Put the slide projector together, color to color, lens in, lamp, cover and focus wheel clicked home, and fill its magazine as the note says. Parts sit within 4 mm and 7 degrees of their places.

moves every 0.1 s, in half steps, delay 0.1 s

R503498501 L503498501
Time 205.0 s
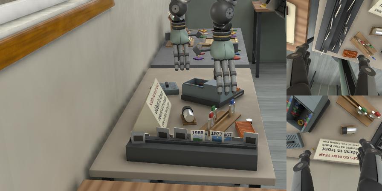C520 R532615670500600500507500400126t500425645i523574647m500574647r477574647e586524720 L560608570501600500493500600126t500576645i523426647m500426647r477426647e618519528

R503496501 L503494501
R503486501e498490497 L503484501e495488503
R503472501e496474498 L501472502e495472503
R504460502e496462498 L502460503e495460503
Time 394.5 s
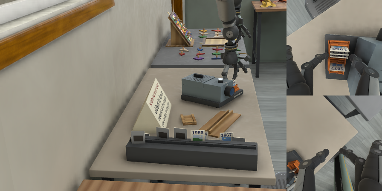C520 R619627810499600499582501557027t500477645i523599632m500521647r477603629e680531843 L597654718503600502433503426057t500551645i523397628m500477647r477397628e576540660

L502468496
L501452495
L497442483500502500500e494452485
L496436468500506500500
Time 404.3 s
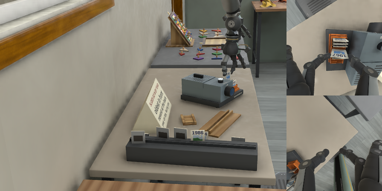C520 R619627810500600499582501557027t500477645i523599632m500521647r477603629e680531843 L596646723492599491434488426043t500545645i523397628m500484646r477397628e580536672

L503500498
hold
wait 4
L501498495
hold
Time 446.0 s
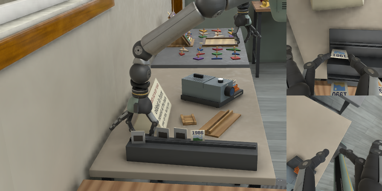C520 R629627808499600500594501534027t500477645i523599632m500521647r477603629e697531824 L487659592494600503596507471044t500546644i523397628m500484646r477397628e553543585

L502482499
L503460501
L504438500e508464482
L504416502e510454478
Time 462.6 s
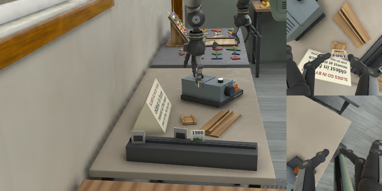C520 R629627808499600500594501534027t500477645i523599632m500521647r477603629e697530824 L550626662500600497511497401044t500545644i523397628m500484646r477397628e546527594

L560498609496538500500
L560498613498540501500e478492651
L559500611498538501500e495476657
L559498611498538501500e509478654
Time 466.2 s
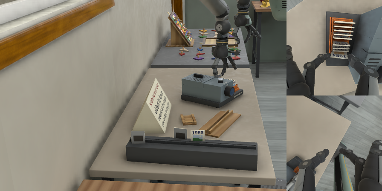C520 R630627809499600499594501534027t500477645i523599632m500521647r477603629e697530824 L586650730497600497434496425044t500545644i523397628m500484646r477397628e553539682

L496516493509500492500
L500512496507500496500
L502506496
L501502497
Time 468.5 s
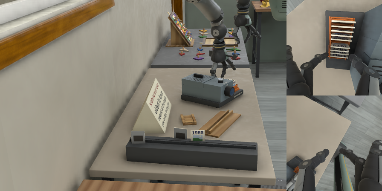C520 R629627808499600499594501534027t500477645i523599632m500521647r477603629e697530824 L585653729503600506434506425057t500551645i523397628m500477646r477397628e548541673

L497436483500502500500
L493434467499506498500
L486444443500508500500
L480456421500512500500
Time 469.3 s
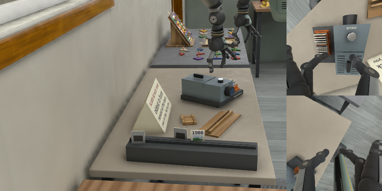C520 R629627808499600499594501534027t500477645i523599632m500521647r477603629e697531824 L579634705504600505424506435057t500551645i523397628m500477646r477397628e539525650

L468504375500520500500e496490371
L469502377500520500500e507504360
L470502379500518500500e523528346
L470504374498520501500e539536342
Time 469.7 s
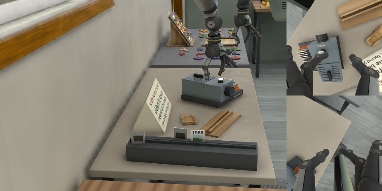C520 R629627808499600499594501534027t500477645i523599632m500521647r477603629e697531824 L572634679506600505416507447057t500551645i523397628m500477646r477397628e538524621

L467504374498520501500e558534340
L468504375498520501500e577524352
L471504376498520501500
L469502377498520501500
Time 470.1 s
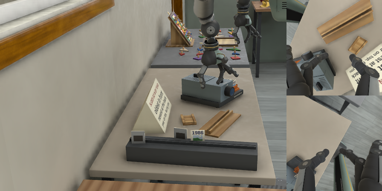C520 R629627808499600499594501534027t500477645i523599632m500521647r477603629e697531824 L566636652507600504409508460057t500551645i523397628m500477646r477397628e551531585

L468504380500520500500
L468506380500520500500
L468504380498520501500
L467502378498520501500
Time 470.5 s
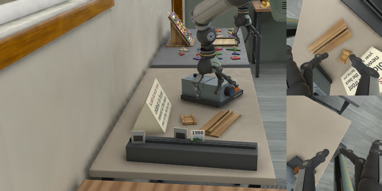C520 R629627808499600499594501534027t500477645i523599632m500521647r477603629e697531824 L559637626508600504404508474057t500551645i523397628m500477646r477397628e574533562

L468502375498522501500
L470504379498522501500
L467504378498520501500
L468502383498518501500
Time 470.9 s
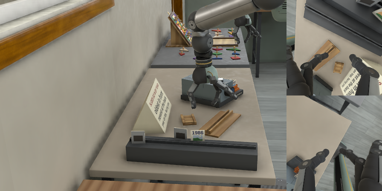C520 R629627808499600499594501534027t500477645i523599632m500521647r477603629e697531824 L551638599508600502401508490057t500551645i523397628m500477646r477397628e593535552

L471504388498518501500
L474504398498518501500e516502496
L478504418498514501500e512506498
L484504440499510503500
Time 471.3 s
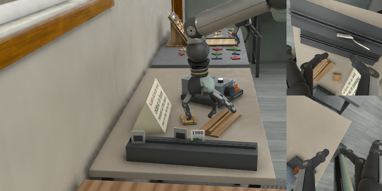C520 R629627808499600500594501534027t500477645i523599632m500521647r477603629e697531824 L544639575508600501400508503057t500551645i523397628m500477646r477397628e599535549

L493502463498506501500
L498502480
hold
hold
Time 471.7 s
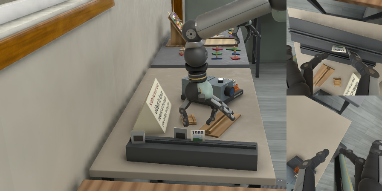C520 R629626808499600500594501534027t500477645i523599632m500521647r477603629e697531824 L541640565507600501401507508057t500551645i523397628m500477646r477397628e599535549

hold
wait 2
L503498501
L504498502
hold
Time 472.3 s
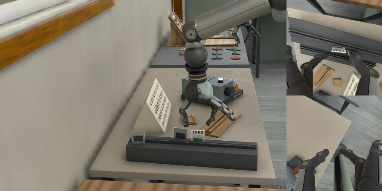C520 R629627808499600500594501534027t500477645i523599632m500521647r477603629e697531824 L542640565507600500401507508057t500551645i523397628m500477646r477397628e599535549

hold
hold
L502506499
L503516498
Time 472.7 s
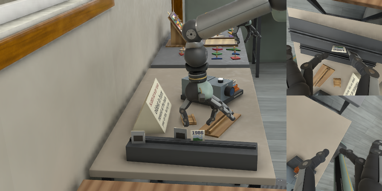C520 R629627808499600500594501534027t500477645i523599632m500521647r477603629e697531824 L542640566507600500401507508057t500551645i523397628m500477646r477397628e599535549

L503526498
L502530499
L503524501
L503514501
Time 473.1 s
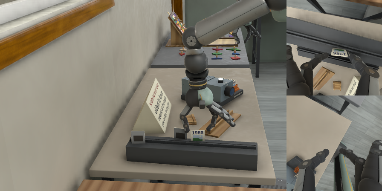C520 R629627808499600500594501534027t500477645i523599632m500521647r477603629e697531824 L542646565507600500401507508057t500551645i523397628m500477646r477397628e597535550

hold
hold
hold
hold
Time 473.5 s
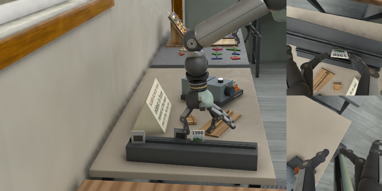C520 R629627808499600500594501534027t500477645i523599632m500521647r477603629e697531824 L542647565507600500401507508057t500551645i523397628m500477646r477397628e596535550

L502498499
hold
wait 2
Lt500495500m500504501
Lm500506499
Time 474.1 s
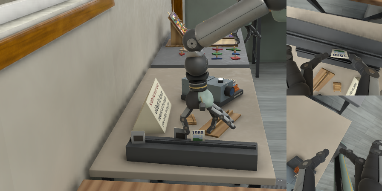C520 R629627808499600500594501534027t500477645i523599632m500521647r477603629e697531824 L542647565507600500401507508056t500551645i523397628m500477646r477397628e596535550

Lm500507499
Lm500507498
Lm500507499
Lt500498500m500507498
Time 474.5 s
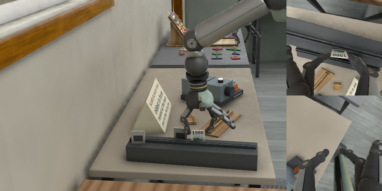C520 R629627808499600500594501534027t500477645i523599632m500521647r477603629e697531824 L542647565507600500401507508046t500547645i523397628m500484645r477397628e596535550

Lt500497500m500507498
Lt500496501
Lt500495501
Lt500493501
Lt500492500
hold
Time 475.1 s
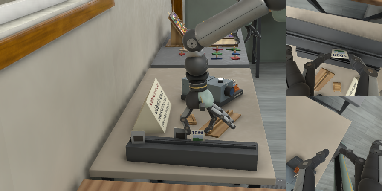C520 R629627808499600500594501534027t500477645i523599632m500521647r477603629e697531824 L542647565507600500401507508044t500547645i523397628m500485646r477397628e596535550

hold
L502494499
L502486499
L503468501
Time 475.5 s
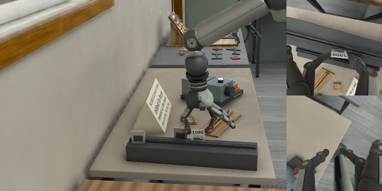C520 R629627808499600500594501534027t500477645i523599632m500521647r477603629e697531824 L542647565507600500401507508044t500546645i523397628m500484646r477397628e597535550

L504450502
L506440515500498500500
L510436529500496500500
Re498502501 L514440549499492503500e510482497
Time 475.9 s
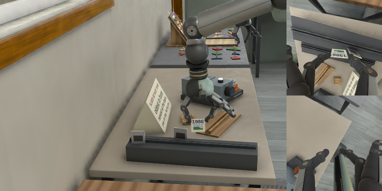C520 R629626808499600500594501534027t500477645i523599632m500521647r477603629e697531824 L543636567507600501400507507044t500546645i523397628m500484646r477397628e601534549

Re498504501 L518450572499490503500e500470500
L526468594498486501500e487478501
Re498494501 L529484610499484503500e488494502
L531494618501482502500
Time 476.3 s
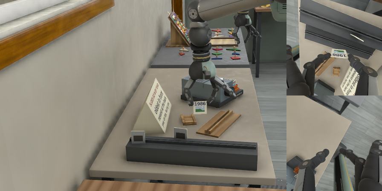C520 R629627808499600500594501534027t500477645i523599632m500521647r477603629e697532824 L547627585505600500400505498044t500546645i523397628m500484646r477397628e602530549

L532498620501480502500
L534500621499480503500
L534498624499480503500
L532498620499480503500
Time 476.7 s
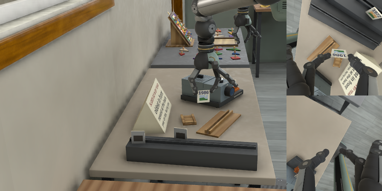C520 R629627808499600500594501534027t500477645i523599632m500521647r477603629e696531824 L554626611502600499401502484044t500546645i523397628m500484646r477397628e590531553

L533498622499480503500
L534500621499480503500
L534500621499480503500e382508609
L534498624501480502500e383482634
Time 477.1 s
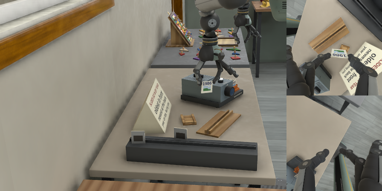C520 R629627808499600500594501534027t500477645i523599632m500521647r477603629e696531824 L561626637500600497405500469044t500546645i523397628m500484646r477397628e567535567

Re498504501 L531496623499480503500e391456657
L532498620499480503500e410450678
L533498622500480504500e434450683
L534498621500480504500e459464678
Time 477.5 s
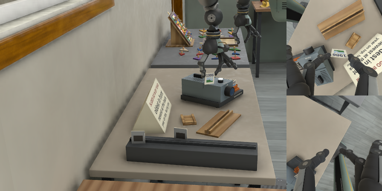C520 R629627808499600500594501534027t500477645i523599632m500521647r477603629e697531824 L567626664498600496411496455044t500545645i523397628m500484646r477397628e543528601

L535498623499480503500e481470677
L533500622499480503500e501474667
L532498620499480503500e514488646
L533498619499482503500e523502629
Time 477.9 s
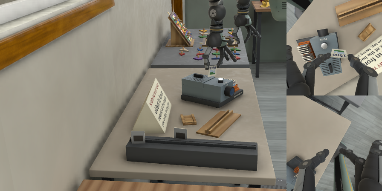C520 R629627808499600499594501534027t500477645i523599632m500521647r477603629e697531824 L573626691495600493419492442044t500545645i523397628m500484646r477397628e538520641

L532500617502482503500e541488629
L531504616502482503500e549486622
L530510609499484503500
L526524594501486502500
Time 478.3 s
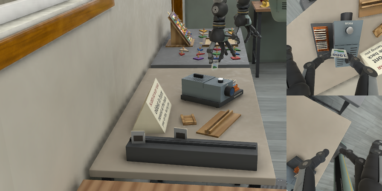C520 R629627808499600499594501534027t500477645i523599632m500521647r477603629e697531824 L580627717493599492428489431044t500545645i523397628m500484646r477397628e546518669

L518542572501488502500
L512554549501492502500
L510556529501496502500
L504554511
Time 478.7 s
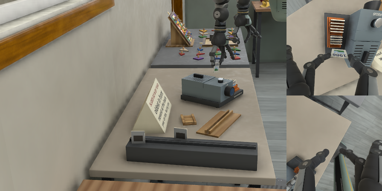C520 R629627808499600499594501534027t500477645i523599632m500521647r477603629e697531824 L583637732493599490434488426044t500545645i523397628m500484646r477397628e555527685

L501546502503500501500
L501530497
L501512497
hold
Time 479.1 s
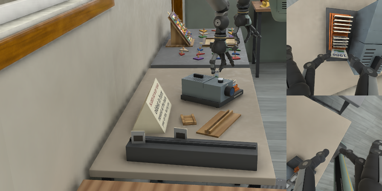C520 R629627808499600499594501534027t500477645i523599632m500521647r477603629e697531824 L583645734492599491434488426044t500545645i523397628m500484646r477397628e557534688

hold
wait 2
L500500496
L499498494
hold
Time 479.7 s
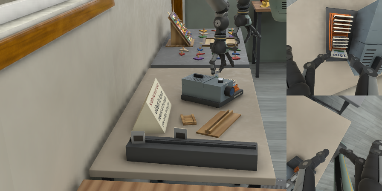C520 R629627808499600499594501534027t500477645i523599632m500521647r477603629e697531824 L583646733492599491434488426044t500545645i523397628m500484646r477397628e557534688

hold
hold
L505502493499500503500
L507506489
L504510491
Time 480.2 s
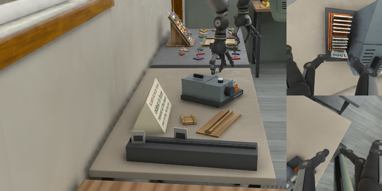C520 R629627808499600499594501534027t500477645i523599632m500521647r477603629e697531824 L583646733492599491434488426044t500545645i523397628m500484646r477397628e557534688

L501512495
L502510499
L503506501
L500506496508500493500
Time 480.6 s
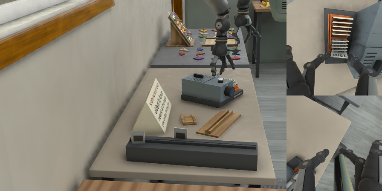C520 R629627808499600499594501534027t500477645i523599632m500521647r477603629e697531824 L584648732491599491434487426044t500545645i523397628m500484646r477397628e557536688

L497508490515500489500
L493514488516500488500
L493518488514500488500
L495516491510498490500
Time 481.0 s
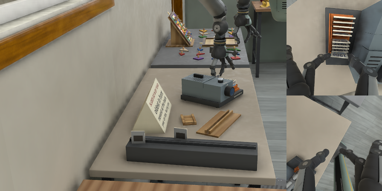C520 R629627808499600499594501534027t500477645i523599632m500521647r477603629e697531824 L583651731498600499434498425044t500545645i523397628m500484646r477397628e552538681

L500514496
L501508497502500499500
hold
hold
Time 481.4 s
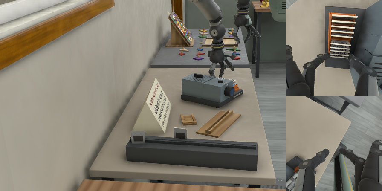C520 R629627808499600499594501534027t500477645i523599632m500521647r477603629e697531824 L583654731503600504434504425044t500545645i523397628m500483646r477397628e550541676

hold
Lt500509500m500496499
Lt500511499
Lt500513498m500496499
Lt500504499m500494500
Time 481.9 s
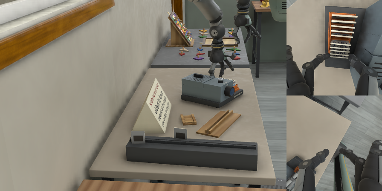C520 R629627808499600499594501534027t500477645i523599632m500521647r477603629e697531824 L583654731503600504434505425051t500550645i523397628m500481645r477397628e549541676

Lt500498500m500496501
Lm500498502
Lm500500501
Lt500498500
